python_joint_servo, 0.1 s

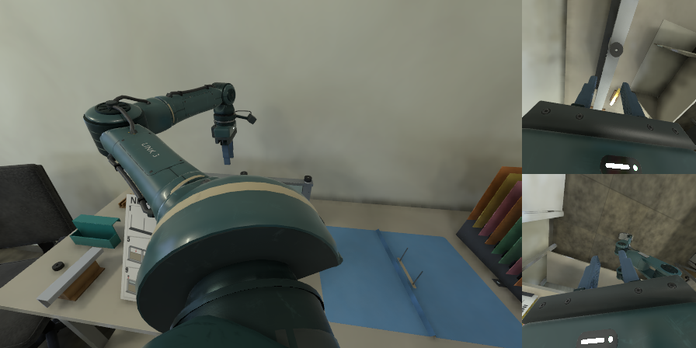R joints 103 95 -82 133 -76 106 114, 275 -371 291, 0 0 -100, -96 -28 0, 34. L joints 71 135 -74 84 103 -94 -63, 42 698 296, 0 0 -100, -26 -97 0, 44. Torso joints 414. Base. Head 80 31. Camera 45 89 586, 16 85 -51, 98 -18 0
right.servo_j([1.802, 1.652, -1.432, 2.317, -1.330, 1.856, 1.986])
right.gripper.move(0.034)
left.servo_j([1.248, 2.353, -1.288, 1.473, 1.793, -1.640, -1.099])
left.gripper.move(0.044)
torso.move(0.414)
base.move(0.000, 0.000, 0.000)
head.move(1.389, 0.535)

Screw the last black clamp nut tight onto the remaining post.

right.servo_j([1.800, 1.649, -1.434, 2.312, -1.333, 1.855, 1.984])
left.servo_j([1.245, 2.351, -1.285, 1.475, 1.793, -1.640, -1.094])
base.move(-0.037, 0.012, 0.001)
